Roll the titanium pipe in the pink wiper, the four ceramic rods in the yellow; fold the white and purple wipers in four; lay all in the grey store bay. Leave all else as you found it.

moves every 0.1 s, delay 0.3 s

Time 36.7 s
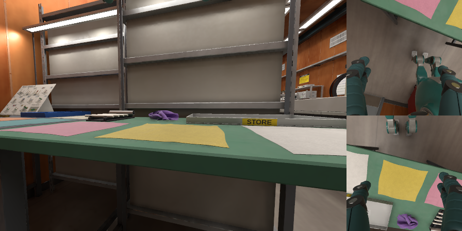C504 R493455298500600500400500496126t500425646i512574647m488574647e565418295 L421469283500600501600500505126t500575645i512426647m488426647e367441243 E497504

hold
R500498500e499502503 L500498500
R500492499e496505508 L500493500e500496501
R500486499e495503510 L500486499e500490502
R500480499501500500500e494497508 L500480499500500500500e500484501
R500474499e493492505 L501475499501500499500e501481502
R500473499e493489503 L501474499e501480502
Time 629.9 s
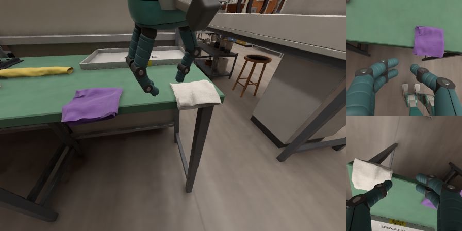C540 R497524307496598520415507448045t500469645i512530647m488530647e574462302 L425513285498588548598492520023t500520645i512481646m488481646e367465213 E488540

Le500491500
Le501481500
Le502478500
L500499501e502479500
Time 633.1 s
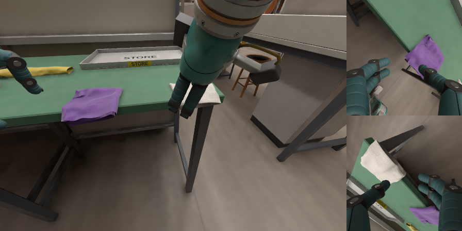C540 R509532307490585552457543421054t500464645i512535647m488535647e583463301 L434528292494586551554460574055t500536645i512465647m488464646e375449233 E488540

R509509501509491494500 L513513502508486493500
R509509502510491494500 L513512502508487493500
R509509502510491494500 L513512503508487493500e512523517
R507509502510491494500 L513512503508486493500e514523518
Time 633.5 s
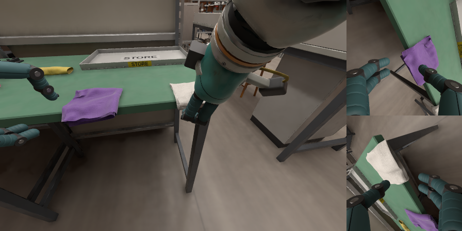C540 R514536309488577563475559423054t500464645i512535647m488535647e584465300 L440535294491579560530444577055t500536645i512465647m488464646e379461241 E488540

R507509502509492495500 L512511502508487494500e515523516
R505507502507494496500 L509509501507491496500e515508518
R503505501506496497500 L506506501506495498500e517491521
R502505501505498498500 L511506500505497497500e530473532
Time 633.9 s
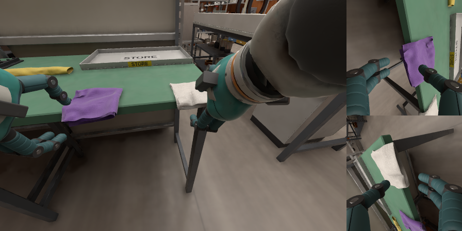C540 R517540310486569571489571430054t500464645i512535647m488535647e585468300 L445539295487574566511435575055t500536645i512465647m488464646e383469247 E488540

R502504501504498498500 L513507499504497497500e551452545
R502504501505498498500 L502503503506495500500e568441545
R503507502508497497500 L496503506510492500500e567464535
R503509502512496496500 L501506505512490498500e552499524
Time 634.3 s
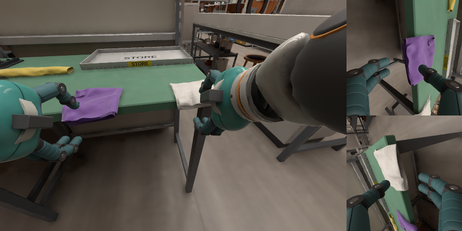C540 R518542310485563576496577436054t500464645i512535647m488535647e584470300 L450542295486568572502428569055t500536645i512465647m488464646e392467257 E488540

R503511502513496496500 L507512503513490497500e537525518
R502509503513496496500 L509510503513490497500e526533511
R502508503511497497500 L508508503510492497500e517528506
R501506502507498498500 L505505502507495498500e511519503
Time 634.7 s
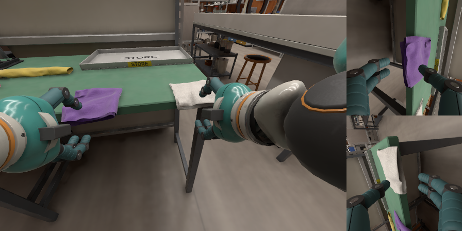C540 R519545311483552583503585447054t500464645i512535647m488535647e581475300 L450545297478558579493419558055t500536645i512465647m488464646e418453273 E488540

R500503501503499499500 L502503500504498499500e505510501
L501501500
hold
R501501499500500500500
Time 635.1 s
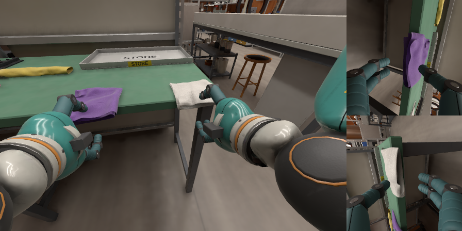C540 R520547313482541589508591460054t500464645i512535647m488535647e578481300 L452547299472547584485412545055t500536645i512465647m488464646e427464276 E488540

hold
R500500500
hold
hold
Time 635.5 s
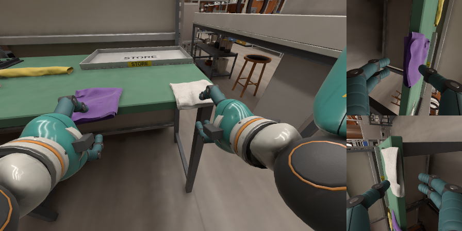C540 R520548313481541589508591460054t500464645i512535647m488535647e578481300 L453547299472547584485412544055t500536645i512465647m488464646e427465276 E488540

R500500501 L499500501
R499500504 L499500503
R499499506 L499500505
R499499505 L499500506
R499500505 L498500506
R499500505 L498500506
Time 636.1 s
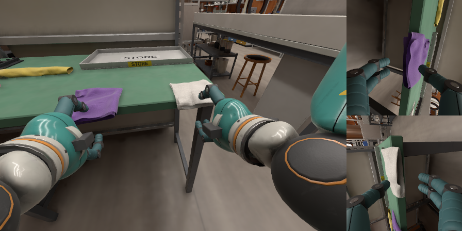C540 R519547314481541589508591460054t500464645i512535647m488535647e578481300 L452548300472547584485412544055t500536645i512465647m488464646e427465276 E488540

R499500505 L498500506
R499500506 L498500505
R499499506 L498500505e502496500
R499499505 L499500506
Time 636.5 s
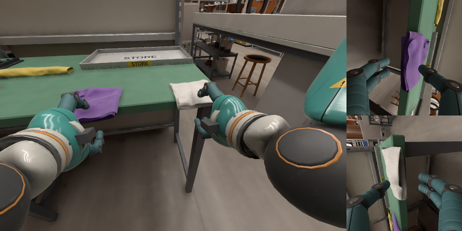C540 R519547316481541589508591460054t500464645i512535647m488535647e578480300 L452548302472547584485412544055t500536645i512465647m488464646e426464276 E488540

R499500505 L499500506
R499500505 L498501505
R499500506 L498500505
R499500506 L499500505
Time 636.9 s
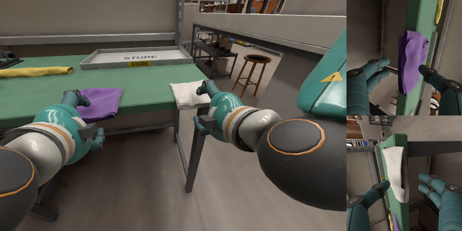C540 R518547318481541589508591460054t500464645i512535647m488535647e578479300 L451548305472547584485412544055t500536645i512465647m488464646e426463276 E488540

R499500505 L499500506
R499500505 L499500506
R499500505 L498500505
R499500505e497496501 L498500505e502497501
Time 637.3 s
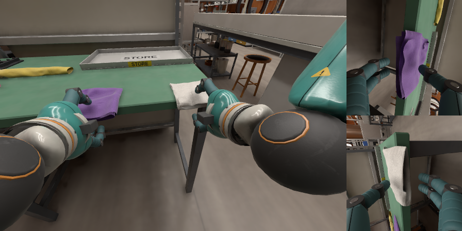C540 R518547321481541589508591460054t500464645i512535647m488535647e579478300 L450548307472547584485412544055t500536645i512465647m488464646e425462276 E488540

R499499505 L498500506
R499499505 L499500506
R499500506 L499500505
R499500505 L499501504
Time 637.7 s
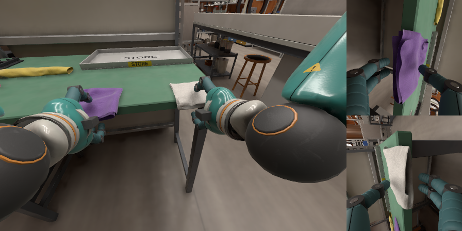C540 R517547323481541589508591460054t500464645i512535647m488535647e578477301 L449548309472547584485412544055t500536645i512465647m488464646e425461276 E488540

L499500503
hold
L500500500
hold
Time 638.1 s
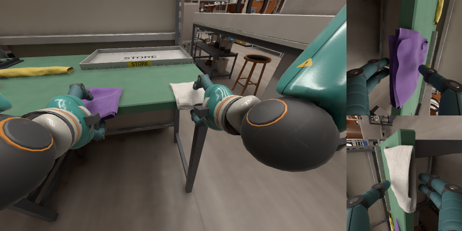C540 R517547325481541589508591460054t500464645i512535647m488535647e578475301 L449548311472547584485412544055t500536645i512465647m488464646e425460276 E488540

Rt500505500i500495500m500495500 Lt500495500i500505500m500505500
R500499499 L500499499
Rt500505500i500495500m500495500 L500497498i500505500
R500498499t500505500i500495500m500495500 L501497498t500495500i500505500m500504500
R500498499t500505500i500495500m500495500 L501497499i500505500m500504500
R500498499t500505500i500495500m500495500 L501497499t500496500i500505500m500504500
